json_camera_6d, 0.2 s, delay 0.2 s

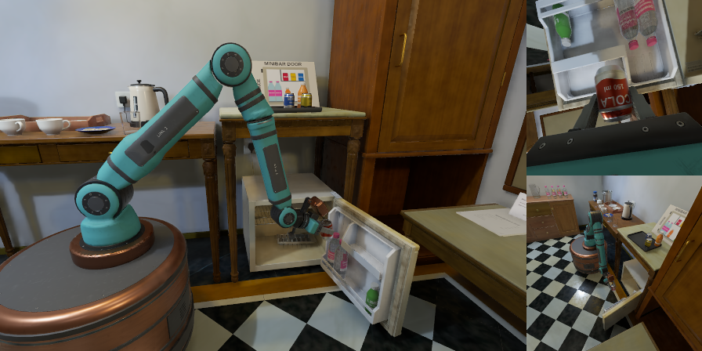R 266 221 1074, 84 32 43, -35 -29 89, 51. Base. Camera 967, 0 -95 -31
{"arm": {"position": [0.266, 0.221, 1.074], "rotation": [-0.417, 0.899, 0.134, -0.347, -0.293, 0.891], "gripper": 0.051}, "base": [0.000, 0.000, 0.000]}

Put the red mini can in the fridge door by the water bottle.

{"arm": {"position": [0.277, 0.229, 1.075], "rotation": [-0.351, 0.921, 0.170, -0.322, -0.289, 0.901], "gripper": 0.047}, "base": [0.000, 0.000, 0.000]}
